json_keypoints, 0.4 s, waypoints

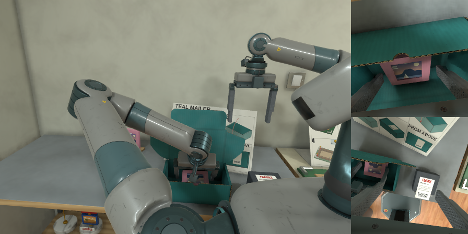R 556 -69 307, 0 0 -100, -7 -100 0, 128. L 570 116 60, 57 -8 -82, 15 99 0, 128. Base. Camera -173 260 561, 94 -8 -32, -7 -100 3
{"right": {"points": [556.4, -68.4, 427.5, 561.1, 5.2, 307.3, 550.9, -142.4, 307.6]}, "left": {"points": [501.0, 125.9, 157.7, 580.7, 189.0, 60.1, 558.6, 42.6, 59.5]}, "base": [0.0, 0.0, 0.000]}

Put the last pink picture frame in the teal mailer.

{"right": {"points": [555.3, -67.9, 428.0, 560.2, 5.6, 307.9, 550.0, -142.0, 308.2]}, "left": {"points": [493.3, 208.3, 269.6, 558.3, 264.0, 157.5, 573.3, 121.1, 193.0]}}
